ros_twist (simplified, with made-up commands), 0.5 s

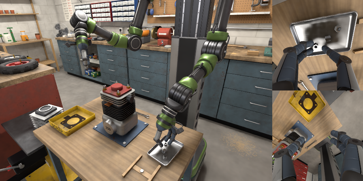R 535 -334 310, 0 0 -100, -59 -81 0, 70, tips 0 -45 145, 12 43 147, -12 43 146. L 538 159 27, 0 0 -100, 94 -35 0, 21, tips 0 20 146, 12 -19 147, -12 -19 147. Base. Camera 1027 395 549, -70 -56 -44, -61 79 -4

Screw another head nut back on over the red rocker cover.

right_twist: {linear: {x: 0.000, y: 0.000, z: 0.000}, angular: {x: 0.00, y: 0.00, z: 0.00}}
right_gripper: {position: 0.070}
right_thumb: {thumb_x: 0.000, thumb_y: 0.000, thumb_z: 0.000}
right_index: {index_x: 0.000, index_y: 0.000, index_z: 0.000}
right_middle: {middle_x: 0.000, middle_y: 0.000, middle_z: 0.000}
left_twist: {linear: {x: 0.000, y: 0.002, z: -0.002}, angular: {x: 0.00, y: 0.00, z: 0.00}}
left_gripper: {position: 0.019}
left_thumb: {thumb_x: 0.000, thumb_y: -0.005, thumb_z: 0.001}
left_index: {index_x: 0.000, index_y: 0.005, index_z: 0.000}
left_middle: {middle_x: 0.000, middle_y: 0.006, middle_z: 0.000}
cmd_vel: {linear: {x: 0.000, y: 0.000}, angular: {z: 0.000}}
